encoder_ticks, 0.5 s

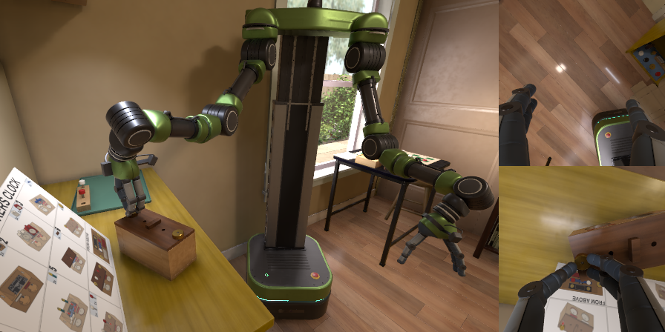R joints 27 47 55 -41 -107 -88, 614 -567 938, 0 1 -100, 63 78 1, 13, tips 0 -16 146, 12 16 147, -12 14 147. L joints 16 22 68 41 -100 58, 614 281 766, 22 -6 -97, -25 -97 0, 126, tips 0 75 145, 12 -74 147, -12 -74 147. Torso joints 615. Base. Camera 1159 -274 1258, -94 2 -34, 1 100 3
2355,2585,2673,1587,832,1042,13,0,-16,146,12,16,147,-12,14,147,2230,2298,2822,2513,913,2711,126,0,75,145,12,-74,147,-12,-74,147,615,0,0,2048

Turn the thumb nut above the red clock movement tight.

2386,2433,2947,1824,1166,327,13,0,-16,146,12,15,147,-12,15,147,2230,2298,2821,2513,914,2710,126,0,75,145,12,-74,147,-12,-74,147,615,0,0,2048
